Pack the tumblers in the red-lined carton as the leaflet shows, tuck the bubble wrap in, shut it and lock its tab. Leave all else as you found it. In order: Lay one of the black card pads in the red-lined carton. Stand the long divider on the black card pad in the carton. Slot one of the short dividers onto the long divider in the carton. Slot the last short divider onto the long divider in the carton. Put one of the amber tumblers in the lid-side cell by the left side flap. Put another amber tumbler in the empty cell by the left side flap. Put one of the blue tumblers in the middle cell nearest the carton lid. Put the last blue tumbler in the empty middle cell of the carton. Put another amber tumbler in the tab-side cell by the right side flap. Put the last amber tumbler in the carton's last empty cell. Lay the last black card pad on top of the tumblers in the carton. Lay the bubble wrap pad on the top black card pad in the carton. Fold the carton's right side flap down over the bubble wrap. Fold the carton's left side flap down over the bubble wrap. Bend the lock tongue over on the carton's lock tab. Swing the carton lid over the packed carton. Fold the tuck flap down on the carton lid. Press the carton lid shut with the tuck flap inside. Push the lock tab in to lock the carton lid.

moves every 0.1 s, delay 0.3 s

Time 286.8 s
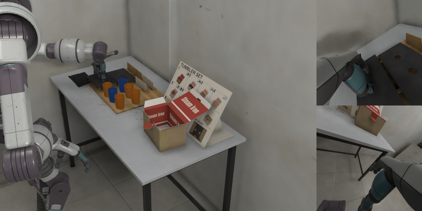C532 R403815623500600500600500493119t521486652i530630654m506630655e392724517 L414792810506600498552495415023t522471653i523412654m509444578e311732783

L502500511 B501484508
L503500510500501500500 B501485507
L502500510500501500500 B501486506
L502500510 B500487506
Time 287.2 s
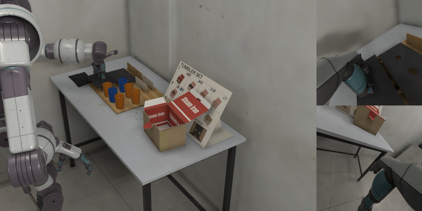C532 R406815618500600500600500495119t521486652i530630654m506630655e398724512 L414792810507600498552495415023t522471653i523412654m509444578e310730777

L501500509500501500500 B500488506
L501500507 B500490505
L501500506501501500500 B501492504
L501500505 B500494503
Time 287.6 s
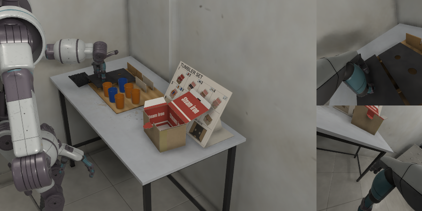C532 R409815614500600500600500497119t521486652i530630654m506630655e403724507 L415792810506600498552495415023t522471653i523412654m509444578e311729773

L500500504500501500500 B500495502
L500500503 B500496501
hold
hold
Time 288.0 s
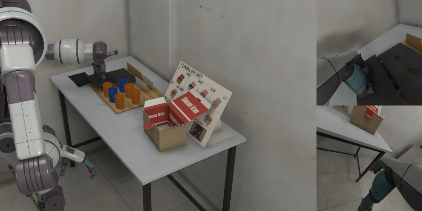C532 R411815611500600500600500498119t521486652i530630654m506630655e406724505 L414792810506600498552495415023t522471653i523412654m509444578e312729770

hold
hold
hold
hold
